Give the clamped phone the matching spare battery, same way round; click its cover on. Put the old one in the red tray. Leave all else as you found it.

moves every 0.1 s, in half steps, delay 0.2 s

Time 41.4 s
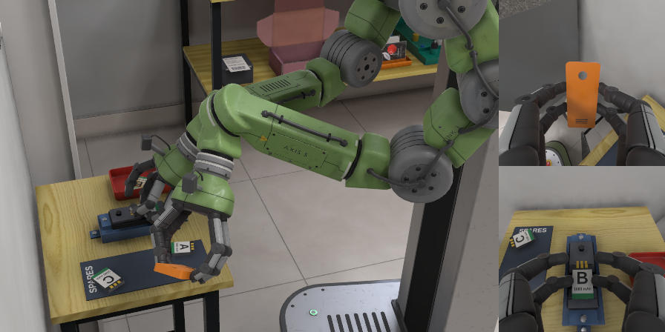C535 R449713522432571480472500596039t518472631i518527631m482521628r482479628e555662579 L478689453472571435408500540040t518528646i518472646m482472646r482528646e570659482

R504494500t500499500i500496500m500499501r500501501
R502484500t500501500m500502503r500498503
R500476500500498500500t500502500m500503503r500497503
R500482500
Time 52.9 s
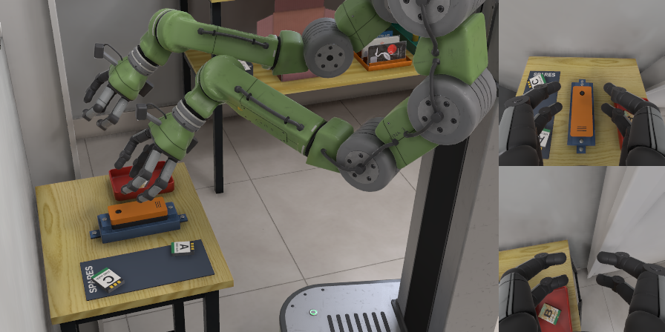C535 R422691572430571492488500599040t518472631i518528630m482528630r482472630e543657580 L449696522433571480472500596064t518540646i518460646m482461646r482540646e554662491

hold
hold
hold
L514480502
L526460506
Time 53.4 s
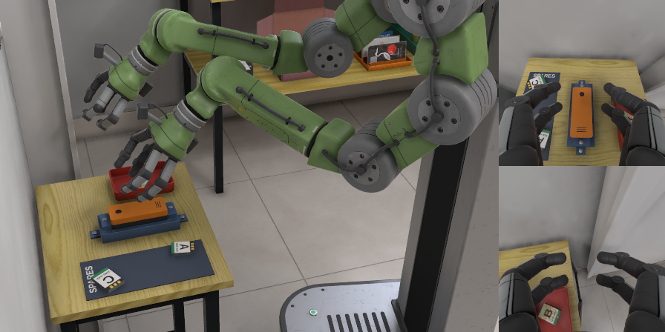C535 R422691572430571492488500599040t518472631i518528630m482528630r482472630e543657580 L449696522432571480471500596064t518540646i518460646m482461646r482540646e554662491

L536446510
L538442512
L532450510
L524464506
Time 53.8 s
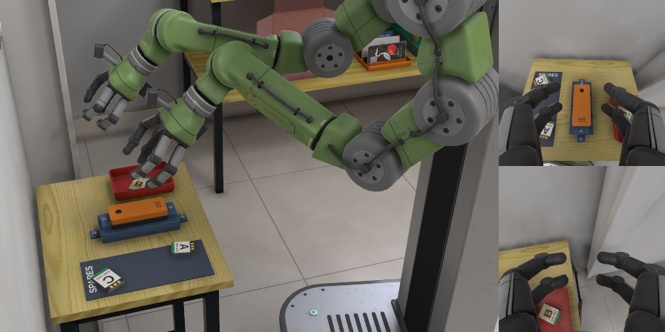C535 R422691572430571492488500599040t518472631i518528630m482528630r482472630e543657580 L455686524432571480471500596064t518540646i518460646m482461646r482540646e557660490

L512480502
hold
L502498500
hold
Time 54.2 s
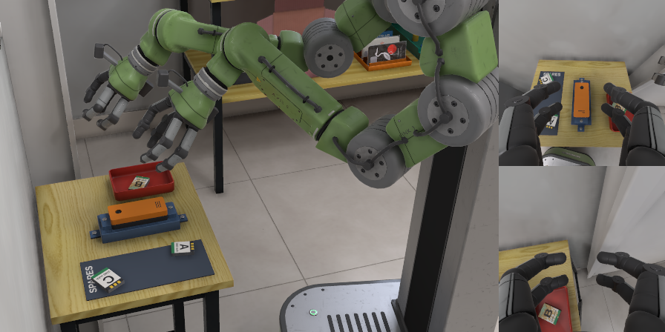C535 R422691572430571492488500599040t518472631i518528630m482528630r482472630e543657580 L458681525432571480471500596064t518540646i518460646m482461646r482540646e558659490

hold
hold
hold
hold
